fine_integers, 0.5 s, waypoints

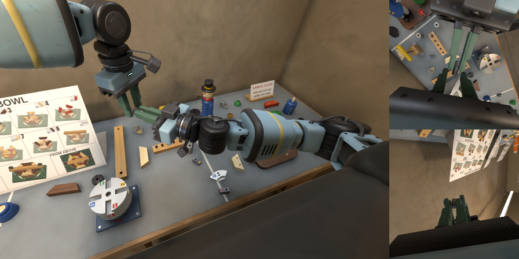R 499 -19 269, 70 71 0, -71 70 1, 10. L 518 0 274, 1 0 -100, -71 70 -1, 30. Base. Head -20 45. Camera 108 -28 570, 66 -24 -71, -35 -94 0
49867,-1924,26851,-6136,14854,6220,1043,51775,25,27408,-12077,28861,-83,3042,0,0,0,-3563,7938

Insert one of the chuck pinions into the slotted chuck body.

49881,-1942,26836,-6135,14855,6222,0,51766,25,27403,-12073,28867,-80,42,6,0,0,-3538,7929
